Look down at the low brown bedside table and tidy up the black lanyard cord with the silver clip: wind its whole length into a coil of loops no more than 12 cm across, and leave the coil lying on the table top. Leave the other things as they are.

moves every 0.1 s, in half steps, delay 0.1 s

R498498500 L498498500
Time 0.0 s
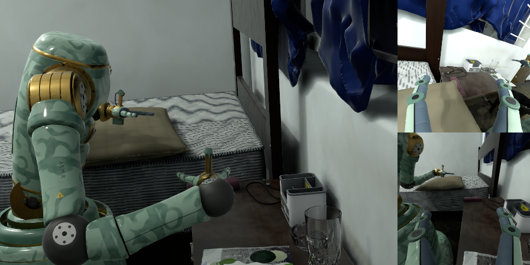C514 R496588512489507599599501511083t500451596i500549597e439594456 L452584640591507460462481409083t500550596i500451597e384592602

R498492500 L498492500
R498476500500500498500e502484504 L498478500500500498500e498482502
R498460500e500468508 L498464500e496466502
R498454500e500460510 L498456500e494458504
R500458500e500460508 L500456500e494460504
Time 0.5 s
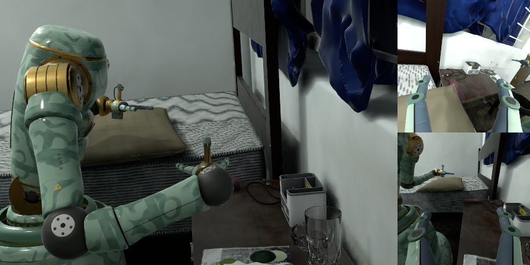C514 R495582512489507599599500511083t500451596i500549597e439591457 L452578640592506460462481409083t500550596i500451597e383589602

R500466500e500464508 L500466500e496464504
R500484500500500502500e500480508 L500482500500500502500e498478502
hold
hold
L498498500
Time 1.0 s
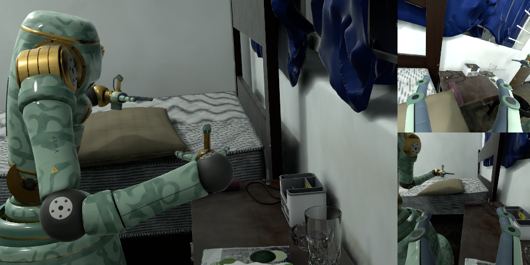C514 R496577512489507599599501511083t500451596i500549597e439584458 L452572640591507460462481409083t500550596i500451597e382581603

hold
hold
L504502496
L512504492t500498500i500502500
L524508484t500493502i500511503
L536514473502498500500t500499500i500502500
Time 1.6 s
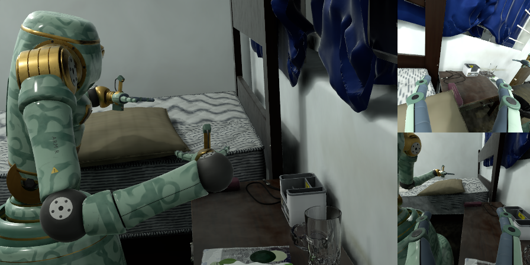C514 R496577512489507599599501511083t500451596i500549597e439584458 L454573639592507460462481409083t500548597i500452597e383582603

L551520463502496500500t500494502i500510503
L565526453502494502500t500479502i500531500
L577532447502492508500t500498499i500500499
L585538445500488514500t500491500i500515499
L587542444500482522500t500509497i500486497
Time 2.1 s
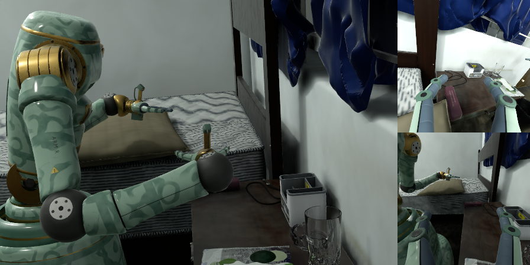C514 R496577512489507599599501511083t500451596i500549597e439584458 L471580627593512465468481407056t500536599i500470600e388587597

L587544444499476530500t500495500i500508499e530520487
L587546444499470536500t500504498i500490497e548530481
L587548448499466542500t500501499i500494498e575540467
L587548452497462546500e601544448
L587550452495460548500t500499499i500498499e613536450
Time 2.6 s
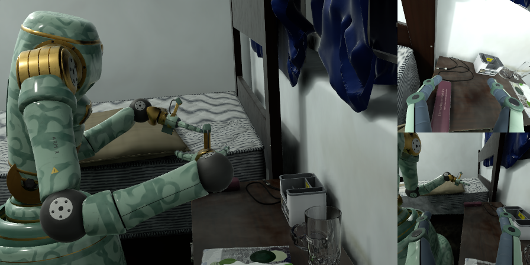C514 R496577512489507599599501511083t500450596i500549597e439584458 L495593613591540488499474403063t500538597i500464597e399594592

L587550454497460548500e621524448
L585550461497460548500t500498500i500502500e629510442
L581548465497458550500e631494442
L579546469495460550500t500498500i500502500
L574540477495462548500t500492500i500511500
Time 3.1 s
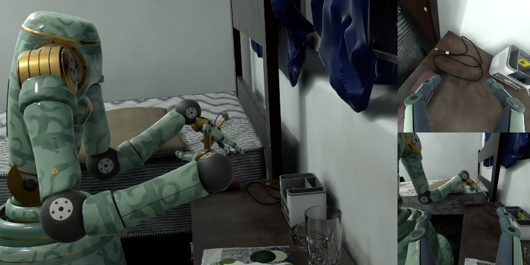C514 R496577512489507599599501511083t500450596i500549597e439584458 L518607602564576515545480413061t500536597i500464597e432599577

L566536483497464544500t500499500i500501500
L552530489497470536500t500493500i500513499
L540524493497476530500t500503500i500496500
L528516498496484522500
L516508498498490512500
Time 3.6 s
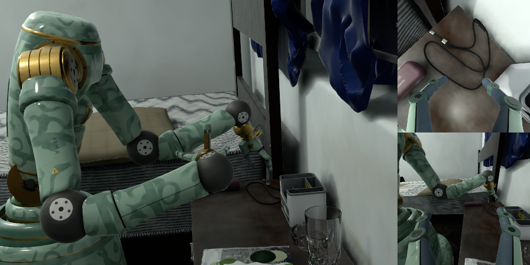C514 R496577511489507599599501511083t500450596i500549597e439584458 L532616598528593525571497429049t500532597i500471597e458590572

L506504500500496506500
L500500500500498502500
hold
hold
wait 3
L498498504
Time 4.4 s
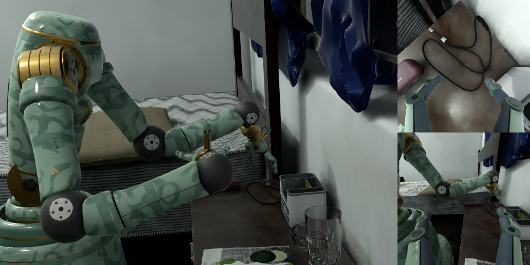C514 R496577511489507599599501511083t500450596i500549597e439584458 L534617598524594525573500432057t500534597i500466597e462587573

hold
hold
hold
L500506502
L502516504498500500500
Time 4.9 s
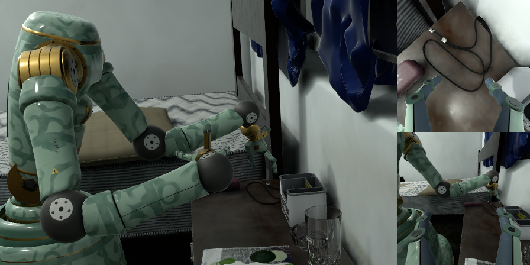C514 R496577512489507599599501511083t500450596i500549597e439584458 L534617598524594525573500432057t500534597i500466597e462587573

L506528508498500502500
L508540512496500504500
L508548512
L508550512496500502500
L506542510
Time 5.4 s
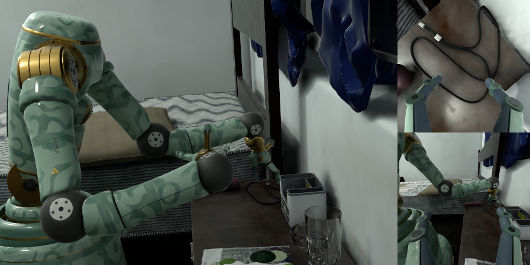C514 R496577512489507599599501511083t500450596i500549597e439584458 L536627600521595523573500432057t500534597i500466597e464586576

L504534506
L502524504
L500514504
L500504502
hold
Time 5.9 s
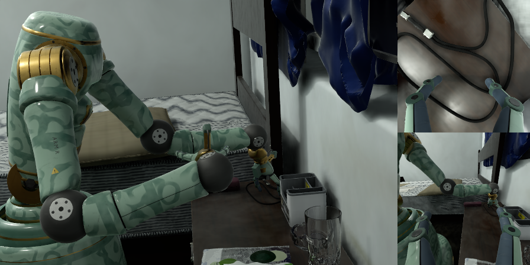C514 R496577512489507599599501511083t500450596i500549597e439584458 L537635602521595522573500432057t500534597i500466597e466585579

L498498500
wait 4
L498496500
hold
hold
hold
L498502500
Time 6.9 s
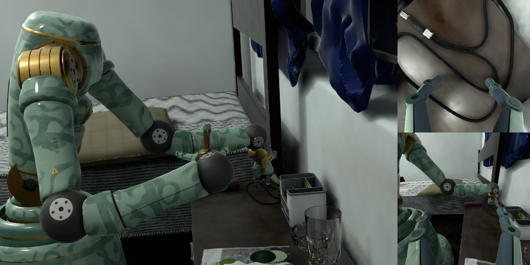C514 R496577512489507599599501511083t500450596i500549597e439584458 L537634601521595522573500432057t500534597i500466597e466585579

L498506500
L498508500
L498510502
L498498502
hold
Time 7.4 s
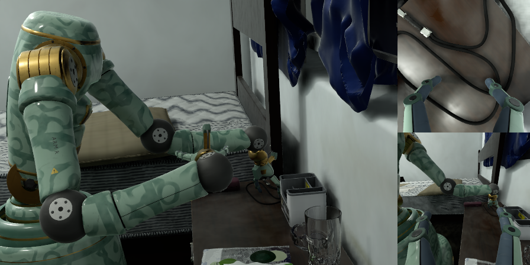C514 R496577511489507599599501511083t500451596i500549597e439584458 L537635601521595523573500432058t500535596i500466596e467585579

hold
hold
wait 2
L498498500500508500500
L496498500500518500500
L496500500500532500500i500501500
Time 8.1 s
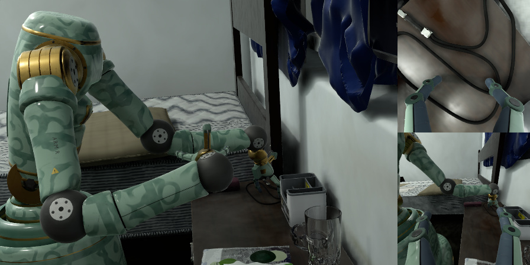C514 R496577512489507599599501511083t500450596i500549597e439584458 L537635601521595522572500430058t500535597i500466597e466585579

L494500500500546500500
L492500500498562500500
L490500500498574500500
L490500498500582502500
L492500498500584506500
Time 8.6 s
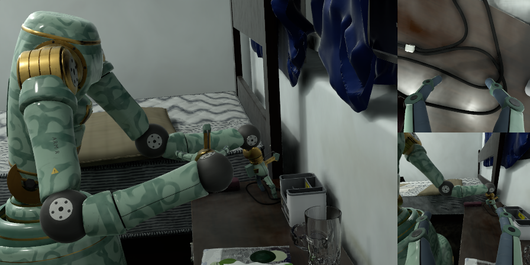C514 R496577511489507599599501511083t500450596i500549597e439584458 L536635601528595510532500405057t500534597i500466597e462588582

L492498498500586510500
L492498498502586512500
L492500496504586512500
L490500494506586514500
L488498492510586514500
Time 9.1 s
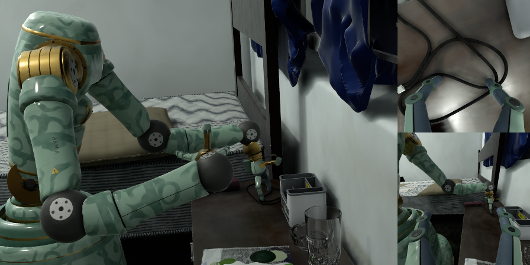C514 R496577512489507599599501511083t500450596i500549597e439584458 L534635600519598492456501410057t500535596i500466597e463587591

L486498490512586512500
L486500490512584508500i500501500
L486498490512584506500
L484498490512586504500
L484500488510586502500
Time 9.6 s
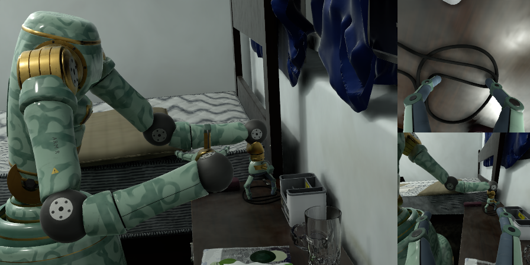C514 R496577512489507599599501511083t500450596i500549597e439584458 L530635597503600494405501468059t500534597i500465596e466584595

L484500488508586502500i500502501
L484500488506586500500
L482500488502584500500
L478500486500584500500
L478500484500586500500t500495500i500510500
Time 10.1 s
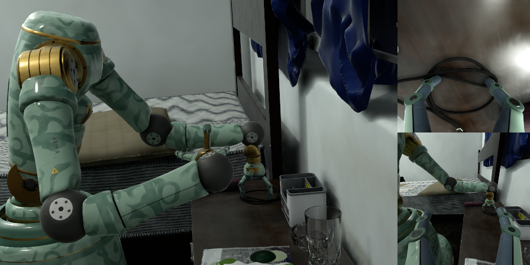C514 R496577512489507599599501511083t500451596i500549597e439584458 L526635594501600500411500545059t500534597i500465597e463585598

L478500484500586500500t500486499i500521498
L478500482500586500500t500479497i500531494
L476500482500586500500t500505500i500494500
L476500482500584500500i500482501
L478498480500584500500i500474501
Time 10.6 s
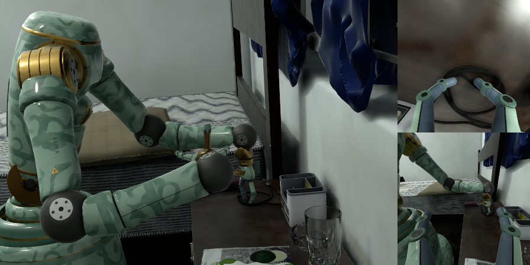C514 R496577512489507599599501511083t500450596i500549597e439584458 L521635590500600500469500595023t500520596i500486595e459587604

L478500480500586500500i500479499
L480500480500586500500i500484498
L480500478500586500500t500503500
L480500478500586498500
L480500478500584498500t500503500i500494499
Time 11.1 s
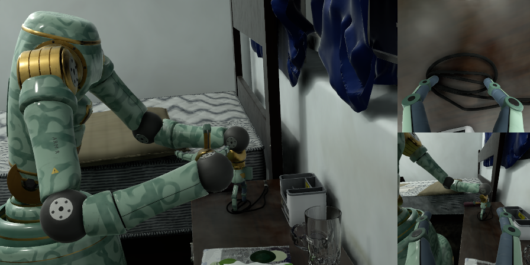C514 R496577512489507599599501511083t500450596i500549597e439584458 L515635584500600500545500589061t500533596i500461596e457586609

L482500478500584500500i500496500
L482500480500586500500i500497500
L482500478498586500500i500498500
L482500478500586500500i500499500
L484500478500586500500i500499500
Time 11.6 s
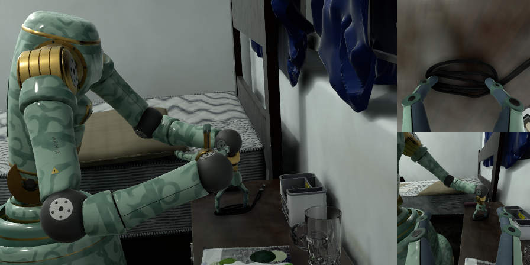C514 R496577512489507599599501511083t500450596i500549597e439584458 L510635579500600500595500531062t500534597i500461596e458583613

L484500478500586500500i500500501
L484500478500584498500i500501501
L482500478498582498500
L484500478498580500500i500501500
L488500480500570498500t500499500e524476506
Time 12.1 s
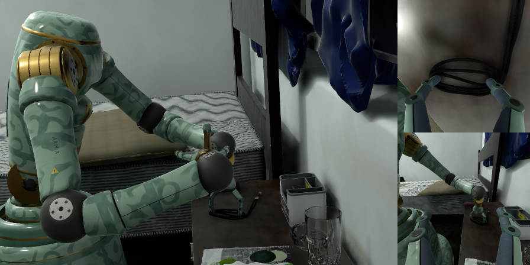C514 R496577512489507599599501511083t500450596i500549597e439584458 L506635573500600500589500455060t500536596i500464597e460580615

L490500482500556498500e548446515
L494500490498538498500i500501500e554438513
L496500498498524500500t500499500i500502500e540452507
Li500503500
hold
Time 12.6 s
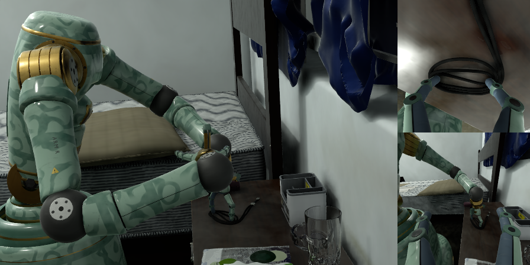C514 R496577512489507599599501511083t500450596i500549597e439584458 L503635569500600500560500420060t500535596i500464596e470569618

L500498500500500498500i500503501
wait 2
Li500501500
hold
L500498498500498500500i500499500
L498494500500494500500
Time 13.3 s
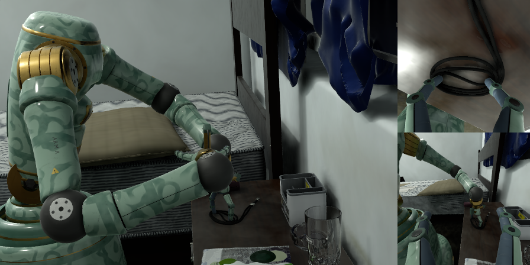C514 R496577512489507599599501511083t500450596i500549597e439584458 L503635569500600500559500419056t500534596i500467597e470569618

L500488500500488500500i500500499
L500482502500482498500
L504478506498478496500t500491500i500512500
L510476510498478494500t500473495i500536490
L516478516498480490500t500498500i500505500
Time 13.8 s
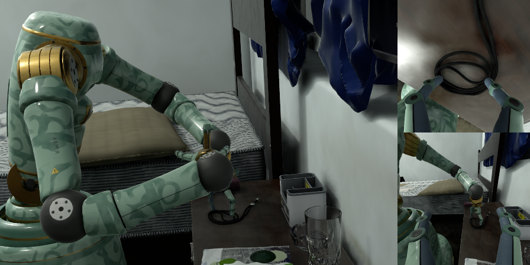C514 R496577512489507599599501511083t500450596i500549597e439584458 L504632570501600499568499427052t500532597i500469597e470568619

L520480520498484486500t500506500i500492500
L524482524498488484500t500509501i500486503
L526482522498488484500
L526484524500488484500t500496500i500501500
L524488524502488488500i500502500
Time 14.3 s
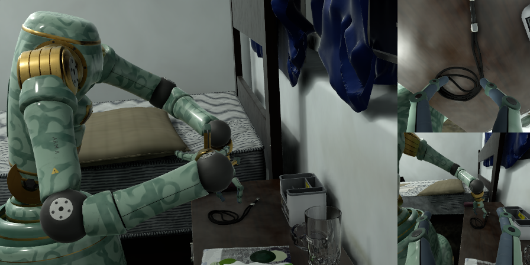C514 R496577512489507599599501511083t500450596i500549597e439584458 L510627575513599498578488438041t500527596i500475597e468565624

L526494524502488494500
L528500524506488500500t500488498i500518496
L526506522510486504500t500496500i500504500
L526512522512486510500t500492499i500511498
L526512520510486512500t500484494i500521491
